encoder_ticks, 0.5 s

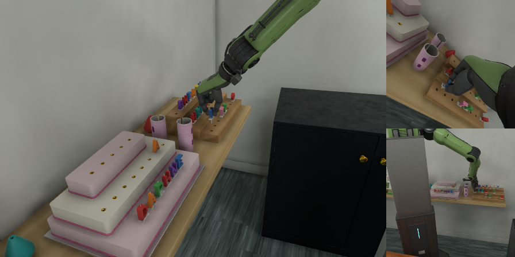R joints -41 55 80 -19 67, 224 -571 100, -8 -15 -99, 90 -44 0, 0, tips 15 36 125, 17 56 126, 6 45 65, -10 42 57. Torso joints 934. Base. Camera 308 224 478, -3 -88 -48, -100 6 -4
1576,2669,2964,1836,2813,0,15,36,125,17,56,126,6,45,65,-10,42,57,934,0,0,2048

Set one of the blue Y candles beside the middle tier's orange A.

1529,2721,3094,1721,2857,0,16,44,122,18,47,123,6,45,65,-10,41,58,933,0,0,2048
